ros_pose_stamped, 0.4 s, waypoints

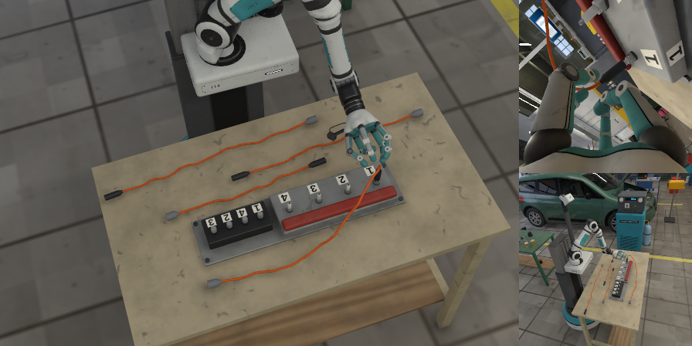R 519 325 914, 95 3 -31, -3 100 1, 50, tips 0 -29 147, -14 5 113, 20 28 147, -21 28 147, -37 -12 147. Base. Camera 1540 -232 2618, -53 11 -84, 28 96 -4
pose: {position: {x: 0.5194, y: 0.3254, z: 0.9139}, orientation: {x: -0.012, y: 0.809, z: 0.012, w: 0.588}}
gripper: {position: 0.0495}
thumb: {thumb_x: 0.0000, thumb_y: -0.0286, thumb_z: 0.1465}
index: {index_x: -0.0141, index_y: 0.0048, index_z: 0.1126}
middle: {middle_x: 0.0205, middle_y: 0.0281, middle_z: 0.1468}
ring: {ring_x: -0.0206, ring_y: 0.0283, ring_z: 0.1470}
little: {little_x: -0.0369, little_y: -0.0119, little_z: 0.1467}
base: {forward: 0.0000, left: 0.0000, turn_left: 0.000}

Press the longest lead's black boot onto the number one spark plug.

pose: {position: {x: 0.5473, y: 0.3247, z: 0.9117}, orientation: {x: -0.012, y: 0.809, z: 0.012, w: 0.588}}
gripper: {position: 0.0493}
thumb: {thumb_x: 0.0000, thumb_y: -0.0282, thumb_z: 0.1464}
index: {index_x: -0.0200, index_y: 0.0063, index_z: 0.0953}
middle: {middle_x: 0.0203, middle_y: 0.0274, middle_z: 0.1464}
ring: {ring_x: -0.0204, ring_y: 0.0277, ring_z: 0.1466}
little: {little_x: -0.0369, little_y: -0.0115, little_z: 0.1461}
base: {forward: -0.0001, left: -0.0001, turn_left: 0.000}
